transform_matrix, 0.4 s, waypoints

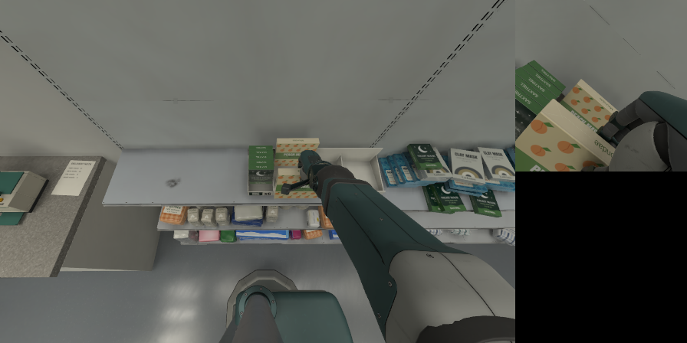R 80 516 347, 0 5 -100, 7 100 5, 20, tips 15 31 124, 21 65 125, 4 67 125. Base. Head 90 62. Camera -58 238 890, 0 47 -88, 100 0 0
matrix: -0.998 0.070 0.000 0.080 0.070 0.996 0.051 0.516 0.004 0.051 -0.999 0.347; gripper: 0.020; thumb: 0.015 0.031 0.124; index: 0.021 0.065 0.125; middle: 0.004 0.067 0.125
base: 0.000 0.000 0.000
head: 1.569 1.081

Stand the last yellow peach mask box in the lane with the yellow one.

matrix: -0.998 0.070 0.001 0.080 0.070 0.996 0.051 0.516 0.002 0.051 -0.999 0.348; gripper: 0.005; thumb: 0.018 0.055 0.115; index: 0.020 0.047 0.120; middle: 0.004 0.062 0.123
base: 0.025 0.000 -0.008
head: 1.567 1.081
